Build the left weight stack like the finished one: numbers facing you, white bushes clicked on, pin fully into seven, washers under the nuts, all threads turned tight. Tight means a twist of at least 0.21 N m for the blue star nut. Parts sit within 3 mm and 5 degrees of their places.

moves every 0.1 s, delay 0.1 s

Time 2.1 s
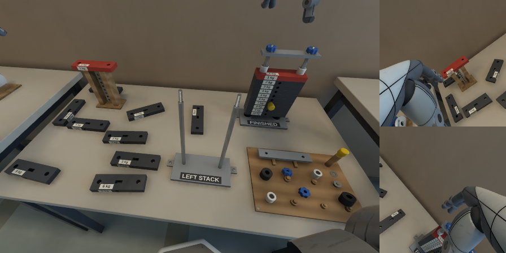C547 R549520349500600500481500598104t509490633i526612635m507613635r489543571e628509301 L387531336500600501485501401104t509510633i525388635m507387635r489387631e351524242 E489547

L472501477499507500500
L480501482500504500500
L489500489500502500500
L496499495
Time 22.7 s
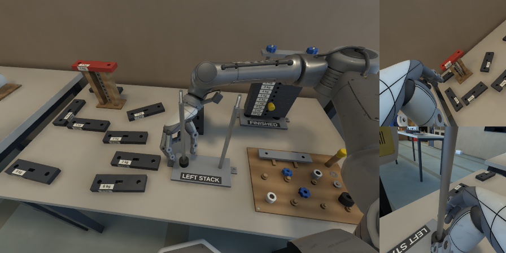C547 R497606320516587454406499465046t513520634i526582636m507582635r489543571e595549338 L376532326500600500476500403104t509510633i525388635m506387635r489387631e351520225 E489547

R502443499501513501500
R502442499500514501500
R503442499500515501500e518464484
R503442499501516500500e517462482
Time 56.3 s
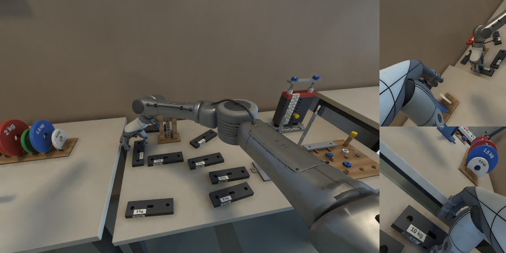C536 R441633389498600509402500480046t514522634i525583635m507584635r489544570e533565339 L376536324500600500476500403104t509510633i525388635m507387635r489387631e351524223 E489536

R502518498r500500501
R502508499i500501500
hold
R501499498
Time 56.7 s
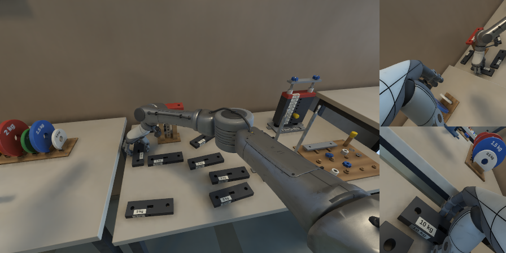C536 R441639389498600509402500480056t513515634i526587635m507586636r489543572e532568339 L376536324500600500476500403104t509510633i525388635m506387635r489387631e351524223 E489536

hold
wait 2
Rt501504500i500497500m500496500
Rt501506500i500495500m500495500
Ri500495500m500495500
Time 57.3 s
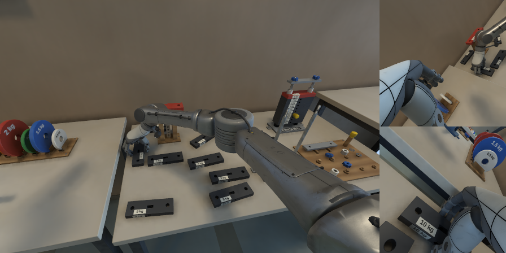C536 R441639389498600509402500480052t513517634i526585635m507584636r489543572e532568339 L376536324500600500476500403104t509510633i525388635m507387635r489387631e351524223 E489536

Rt501504500i500495500m500500499
Rt500501500i500499500m500498499
Rt501516497i499493499m500491498r500500498
Rt503531491i498485497m499483495r500500497
Rt504541485i498478495m499479493r500500497
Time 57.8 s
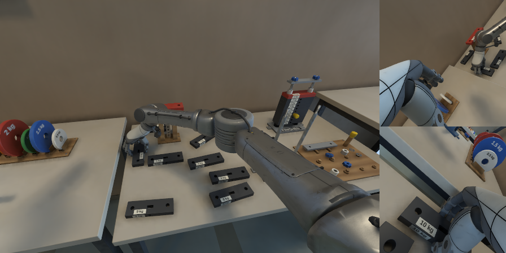C536 R441639389498600509402500480045t514521634i525582635m507582635r489543570e532568339 L376536324500600500476500403104t509510633i525388635m507387635r489387631e351524223 E489536

R502494499t504540486m499479493r500500497
R501486499t504539486i498477495m499477493r500500497e497491501
R505477499500501499500t504539486r500500497e504483503
R514469497500503500500t504540485r500500497
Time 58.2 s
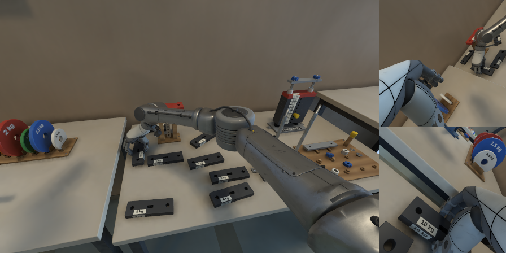C536 R441637388498600508402500480043t514523634i525581635m507582636r489543566e533567338 L376536324500600500476500403104t509510633i525388635m507387635r489387631e351524222 E489536

R525461495500505500500t504540485r500501497
R534457494500508500500t504540485r500501497
R538455494500510500500t503540485e546464506
R540456494500511501500t503539485r500501498e547461502
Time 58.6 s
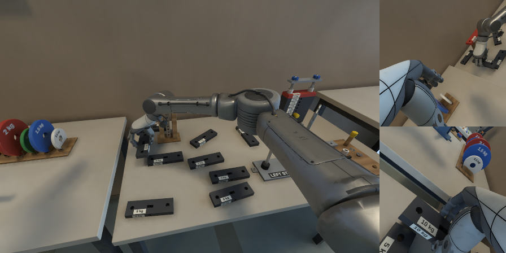C536 R454621387500600509400501491042t514523634i525582636m506582636r489544562e553552343 L376536324500600500476500403104t509510633i525388635m507387635r489387631e351524222 E489536

R540456494500511501500t503540485
R541456493500512500500t503539485r500501499
R541456494500514500500t503539486r500502499
R541456494500515500500t503539486
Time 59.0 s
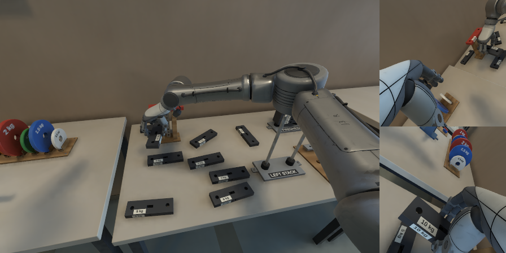C536 R470605384501600509400500509042t514523634i525582636m506582636r489546561e572536341 L376536324501600500476500403104t509510633i525388635m507387635r489387631e351524222 E489536

R541458494500515500500t503539486
R541458494500515500500t503540485e534470484
R542459494500516500500t503540485e534471481
R543461493500516500500t503539486e535475479
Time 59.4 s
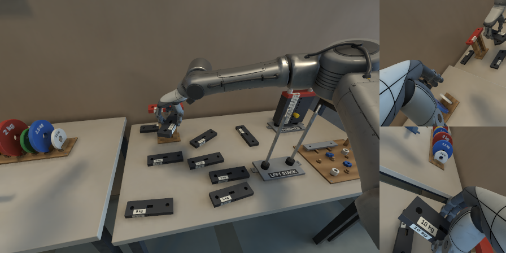C536 R485591383502600509404500528042t514523634i525581636m506582636r489547560e585527336 L376536324501600500476500403104t509510633i525388635m507387635r489387631e351524222 E489536

R546464493500517499500t502539486e534479478
R547466493500517499500t502539486e533481476
R548468494500517500500t502539486e533483474
R549470493500517500500t502539486e533486473
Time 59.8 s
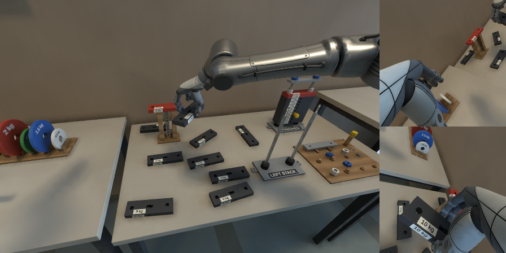C536 R503578380505600508413500550042t514523634i525581636m506582636r489547560e600517326 L376536324501600500476500403104t509510633i525388635m507387635r489387631e351524223 E489536

R551472493500517500500t502539486e532489472
R552475493500517499500t502539486e530492472
R552477493500517499500t502539486e529494471
R552479493500517499500t502539486e527496471
